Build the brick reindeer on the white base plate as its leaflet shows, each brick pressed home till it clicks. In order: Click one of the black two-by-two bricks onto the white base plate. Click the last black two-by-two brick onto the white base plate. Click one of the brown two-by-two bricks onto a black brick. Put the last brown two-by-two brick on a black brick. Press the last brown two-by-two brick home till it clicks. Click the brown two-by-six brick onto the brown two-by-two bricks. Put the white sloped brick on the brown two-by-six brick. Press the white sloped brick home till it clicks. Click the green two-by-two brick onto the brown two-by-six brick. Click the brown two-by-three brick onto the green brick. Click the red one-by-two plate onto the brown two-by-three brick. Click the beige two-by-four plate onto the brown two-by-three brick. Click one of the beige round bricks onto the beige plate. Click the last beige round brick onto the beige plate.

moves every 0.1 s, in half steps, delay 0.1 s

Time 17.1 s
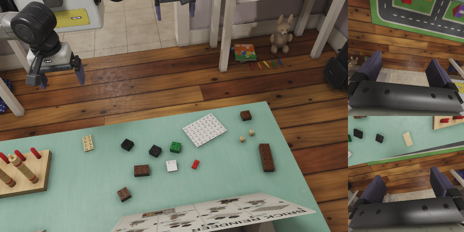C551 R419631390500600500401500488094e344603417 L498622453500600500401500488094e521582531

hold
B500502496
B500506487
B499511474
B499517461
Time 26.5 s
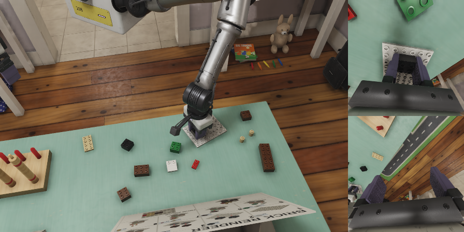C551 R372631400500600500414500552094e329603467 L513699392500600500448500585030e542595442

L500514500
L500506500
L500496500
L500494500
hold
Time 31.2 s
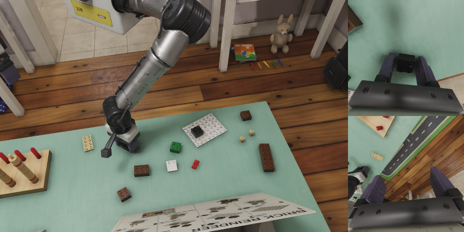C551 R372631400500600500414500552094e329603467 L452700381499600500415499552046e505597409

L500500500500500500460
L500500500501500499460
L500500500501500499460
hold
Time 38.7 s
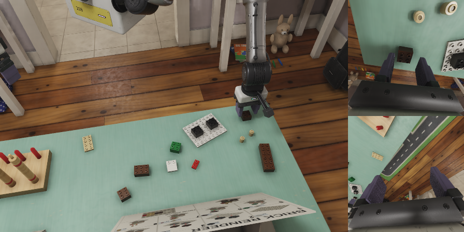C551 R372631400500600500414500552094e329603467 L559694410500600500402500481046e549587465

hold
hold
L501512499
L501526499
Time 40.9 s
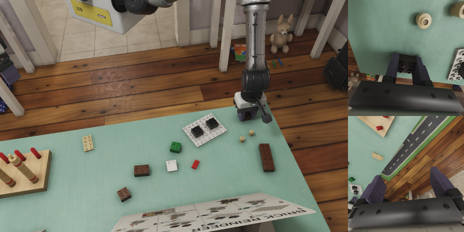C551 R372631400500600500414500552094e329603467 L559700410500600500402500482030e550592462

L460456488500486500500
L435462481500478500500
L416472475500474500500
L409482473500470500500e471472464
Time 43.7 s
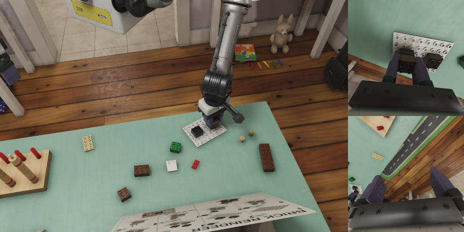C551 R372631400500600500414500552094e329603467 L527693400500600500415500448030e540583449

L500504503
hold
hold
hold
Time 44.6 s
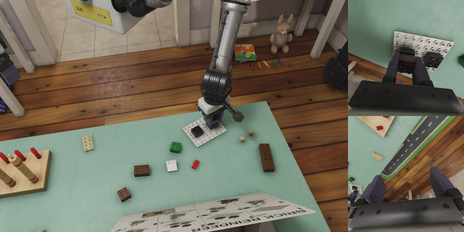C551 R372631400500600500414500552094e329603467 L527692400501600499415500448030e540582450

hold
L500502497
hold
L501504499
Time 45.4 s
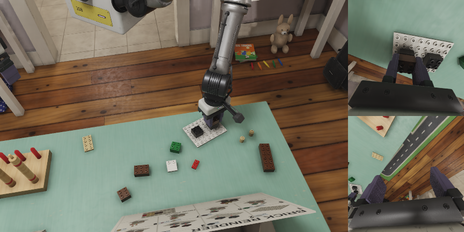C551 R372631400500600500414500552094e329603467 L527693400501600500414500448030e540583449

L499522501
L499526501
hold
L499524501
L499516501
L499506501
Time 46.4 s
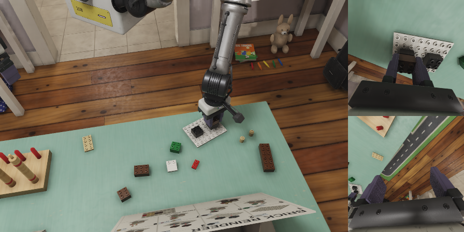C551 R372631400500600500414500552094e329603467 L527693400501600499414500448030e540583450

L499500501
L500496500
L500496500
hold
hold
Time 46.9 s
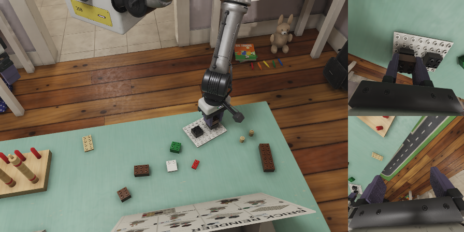C551 R372631400500600500414500552094e329603467 L527692400501600499415500448030e540582450

hold
L499502501
hold
L500504500499500499500
L500504500
L500506500
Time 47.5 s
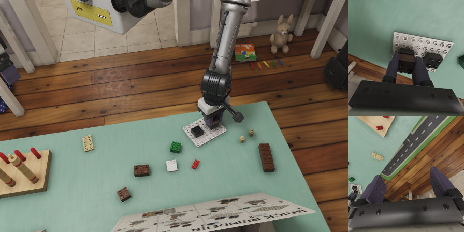C551 R372631400500600500414500552094e329603467 L527693400501600499414501448030e540582450

L501510501
L501516501
L501520501
L501518501500500500500
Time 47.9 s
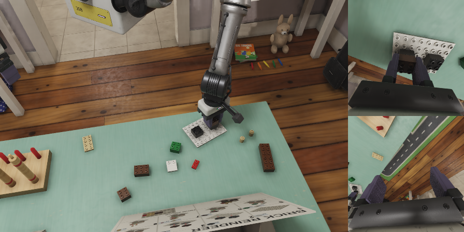C551 R372631400500600500414500552094e329603467 L527694400501600499415500448030e540583449

hold
L501516501
L501508501
L501498501
L501496501
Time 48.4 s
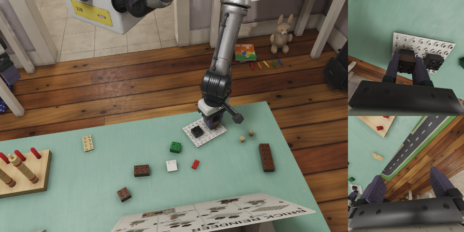C551 R372631400500600500414500552094e329603467 L527694400501600499415500448030e540583449

hold
hold
hold
hold
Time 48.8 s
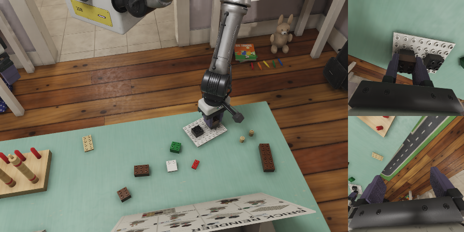C551 R372631400500600500414500552094e329603467 L527693400501600499415500448030e540583449

L500502500
L500504500500500500516
hold
hold
hold
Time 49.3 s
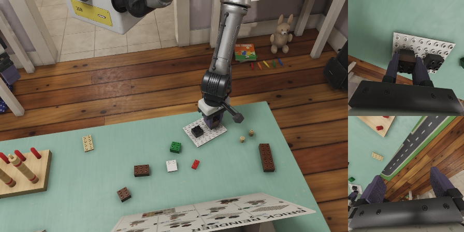C551 R372631400500600500414500552094e329603467 L527694400501600499415500448030e540583449

hold
hold
hold
hold
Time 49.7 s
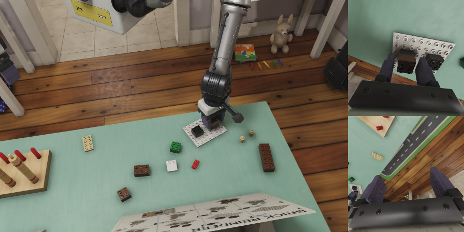C551 R372631400500600500414500552094e329603467 L527694400501600499415500448046e540583449

L500476500
L497450497
L489426488e488458529
L474418477e486462523
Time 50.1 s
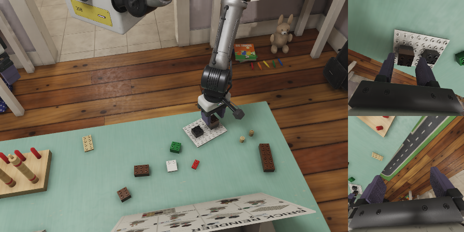C551 R372631400500600500414500552094e329603467 L527687400501600499415500448046e539580452

L452434457e485480498
L431462441e484504466
L421492429501500501500e484524440
L418510426e483538430
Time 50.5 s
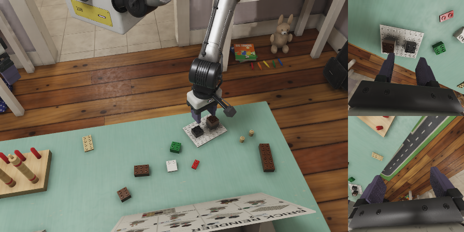C551 R372631400500600500414500552094e329603467 L516675390501600499415501448046e536576451

L419518427e482546425
L419520430e477548426
L419520427e469546426
L419520427e456542427
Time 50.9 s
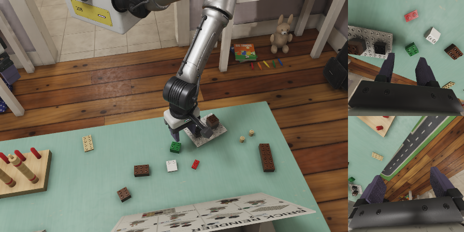C551 R372631400500600500414500552094e329603467 L499679375501600500415501448046e532584436

L419518427e441528427
L419518427e428520428
L419518427e418518429
L418518426e412520434
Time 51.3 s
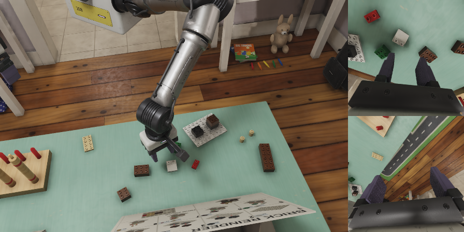C551 R372631400500600500414500552094e329603467 L482683360501600500415501448046e520591420

L416518427e407524438
L418520429500500503500e407530444
L420524432
L427528436
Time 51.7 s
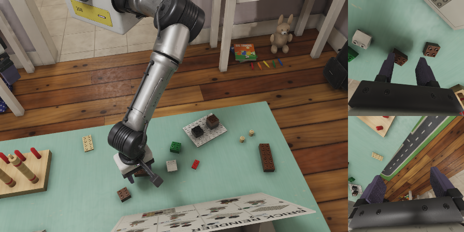C551 R372631400500600500414500552094e329603467 L465687345500600501415500448046e501596407

L446532451
L466532468e449530479
L487520485e469512490
L495506494
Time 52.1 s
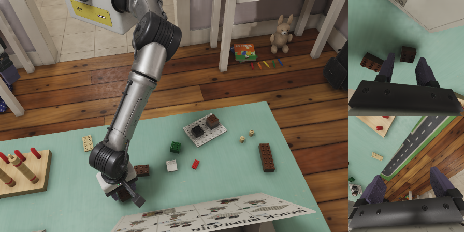C551 R372631400500600500414500552094e329603467 L455694337500600500415500448046e486605400

hold
hold
L500514500e476494497
L500528500e447488494
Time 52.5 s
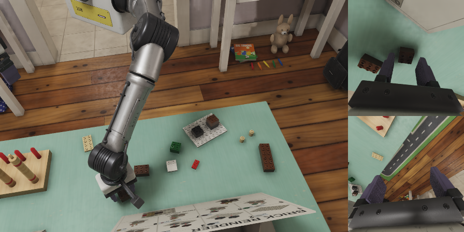C551 R372631400500600500414500552094e329603467 L455694336500600500415500448046e485605400

L499528501e435486493
L500518500e444488497
Le463494498
hold
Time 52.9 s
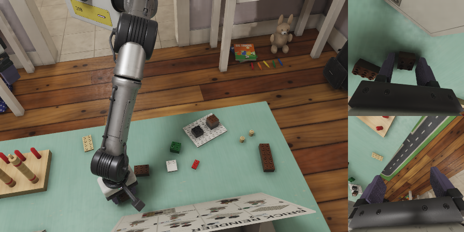C551 R372631400500600500414500552094e329603467 L455699337500600500415500448046e474603399

hold
hold
L500500500500500500514
hold
L500500500
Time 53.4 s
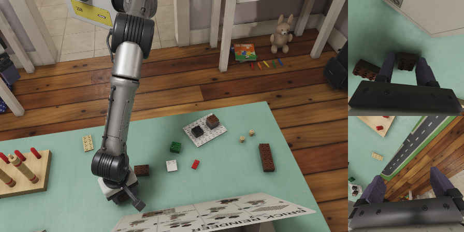C551 R372631400500600500414500552094e329603467 L455699337500600500415500448046e472602399

hold
hold
hold
L500498500
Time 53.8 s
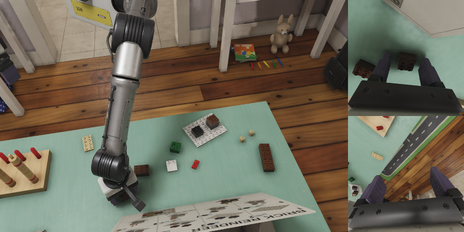C551 R372631400500600500414500552094e329603467 L455699337500600500415500448060e472602399

L500490500
L500480500e510488505
L500476500e514488504
L500478500500500497500e514490504
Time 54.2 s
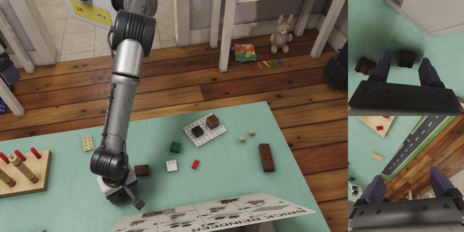C551 R372631400500600500414500552094e329603467 L455696337500600500415500448060e473601399

L500486500e507494502
Le501498501
hold
hold
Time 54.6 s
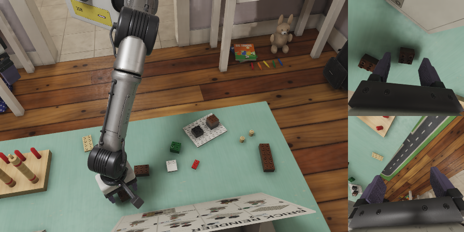C551 R372631400500600500414500552094e329603467 L455694336501600500415501448060e474599400

L500514500501502501500
L500526500e512524495
L501528501e499518496
L500518500499498501500e480502499
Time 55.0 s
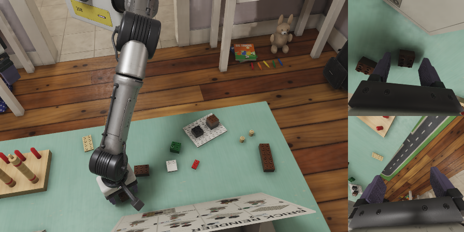C551 R372631400500600500414500552094e329603467 L455697337500600501414500449060e475602399

Le477496499
hold
hold
hold
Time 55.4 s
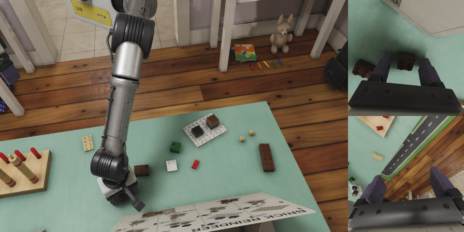C551 R372631400500600500414500552094e329603467 L454699336500600500415500448060e472602399

L501500501500500500514
hold
hold
hold
hold
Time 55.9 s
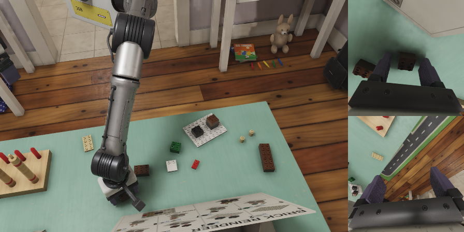C551 R372631400500600500414500552094e329603467 L455699337500600500415500448060e472602399

hold
L500498500
L500490500
L500480500
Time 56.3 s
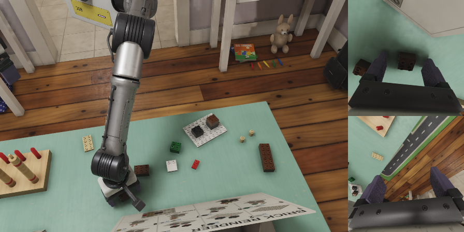C551 R372631400500600500414500552094e329603467 L455699337500600500415500448074e472602399

L500476500e511488503
L503478500500500497500e511490503
L501488501e508494503
Le504498502
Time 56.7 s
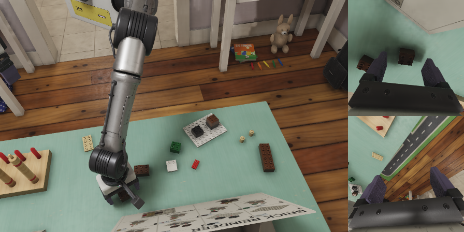C551 R372631400500600500414500552094e329603467 L455694337500600500415500448074e474600400

L500500500
hold
L500502500
L497514500500500503500
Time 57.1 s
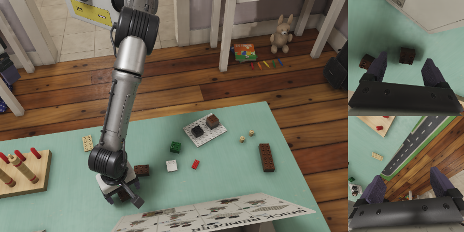C551 R372631400500600500414500552094e329603467 L455694337501600500415501448074e474599400

L496526498e507524493
L500526500e495518494
L501518501e479504497
L500508500e477498499
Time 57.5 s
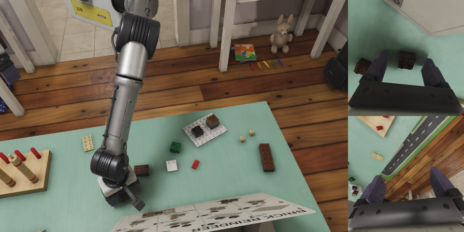C551 R372631400500600500414500552094e329603467 L455698337500600500415500448074e475602399

hold
hold
hold
L500500500500500500514
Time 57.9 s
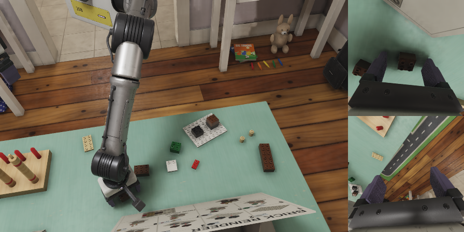C551 R372631400500600500414500552094e329603467 L455699337500600500415500448074e472602399

hold
hold
hold
hold
hold
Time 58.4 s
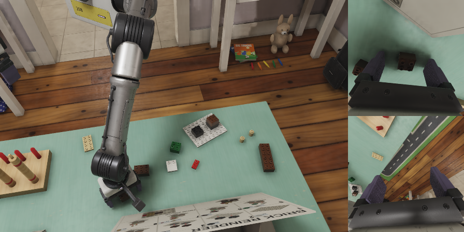C551 R372631400500600500414500552094e329603467 L455699337500600500415500448087e472602399

L500494500
L500484500
L501476501e510484505
L503476500500500497500e512486505
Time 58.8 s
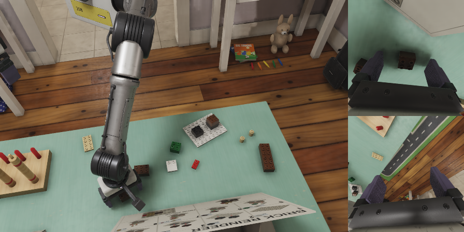C551 R372631400500600500414500552094e329603467 L455698337500600500415500448088e472601399

L501482501e510492502
L500492500
hold
L500500500
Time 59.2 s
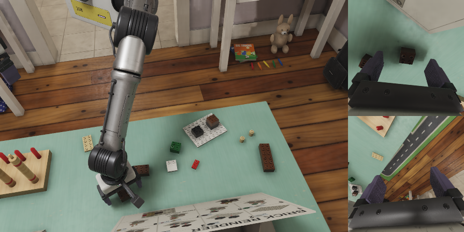C551 R372631400500600500414500552094e329603467 L455694337501600500415501448088e474599400

hold
L500506500
L499520499500500503500e512520495
L497528500e507524493
L500524500e489512497
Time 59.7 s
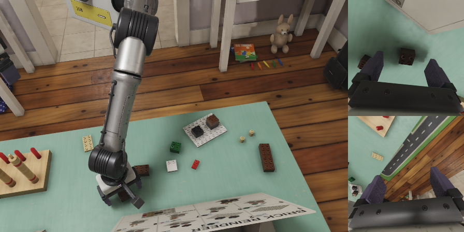C551 R372631400500600500414500552094e329603467 L455696337500600500415500448088e475601399

L499510499e476500497
Le483498499
hold
hold
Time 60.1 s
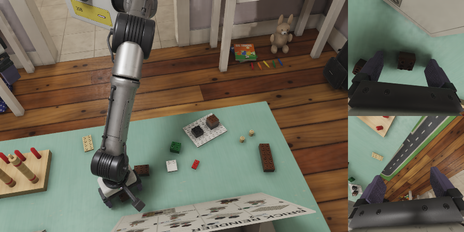C551 R372631400500600500414500552094e329603467 L455699337500600500415500448088e472602399

hold
L500500500500500500506
hold
hold
